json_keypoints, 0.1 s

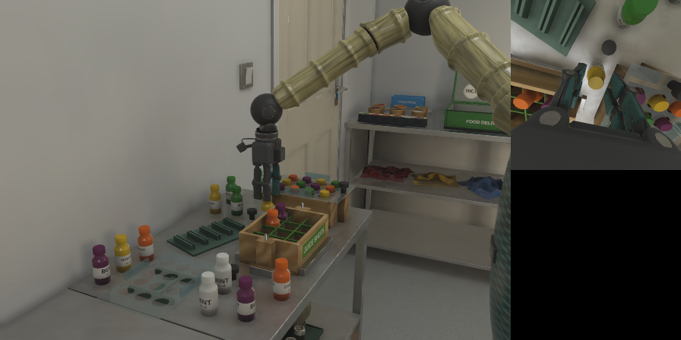R 736 -407 920, 0 1 -100, -14 -99 -1, 42. Base. Camera 316 844 1399, 33 -90 -30, -94 -34 -1
{"arm": {"points": [736.2, -408.5, 1040.2, 740.0, -376.5, 920.5, 731.3, -438.2, 920.0]}, "base": [0.0, 0.0, 0.000]}

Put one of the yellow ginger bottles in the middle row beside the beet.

{"arm": {"points": [735.2, -409.0, 1032.7, 739.3, -377.0, 913.0, 730.6, -438.7, 912.4]}, "base": [-0.1, 0.0, 0.000]}
